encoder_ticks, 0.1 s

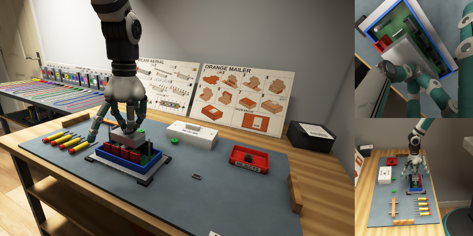R joints 3 34 110 0 36 99, 558 -20 119, 0 0 -100, -21 -98 0, 4, tips 0 -10 146, 94 -31 144, 6 8 146, -6 8 147, -95 -31 142. Torso joints 796. Base. Camera 166 -254 338, 90 21 -38, 25 -97 5
2077,2431,3303,2052,2457,3177,4,0,-10,146,94,-31,144,6,8,146,-6,8,147,-95,-31,142,796,0,0,2048

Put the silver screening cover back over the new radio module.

2075,2434,3303,2047,2456,3180,12,0,15,128,99,-33,140,-8,-10,131,7,-12,130,-91,-29,145,796,0,0,2048
